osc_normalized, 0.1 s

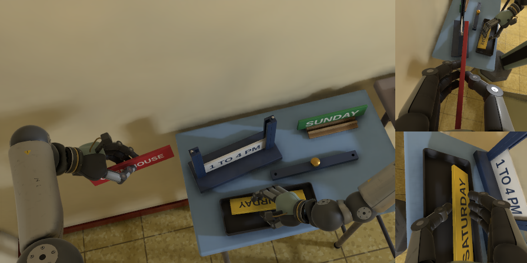R 427 -63 37, 62 34 -71, 78 -37 51, 30, tips 0 -26 145, 23 22 147, 0 22 147, -23 23 147. L 651 198 268, -13 -63 -76, -98 19 1, 2, tips 0 12 144, 23 -7 146, 0 -7 146, -23 -7 146. Camera 166 174 1187, 44 -16 -88, -53 -84 -11

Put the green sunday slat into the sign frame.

[-0.003, 0.001, 0.024, 0.012, 0.028, -0.002, 0.30, 0.000, 0.000, 0.000, 0.000, 0.000, 0.000, 0.000, 0.000, 0.000, 0.000, 0.000, 0.000, 0.000, 0.000, 0.000, 0.000, 0.000, 0.000, 1.00, 0.000, 0.007, 0.007, 0.000, 0.000, 0.000, 0.000, 0.000, 0.000, 0.000, 0.000, 0.000]
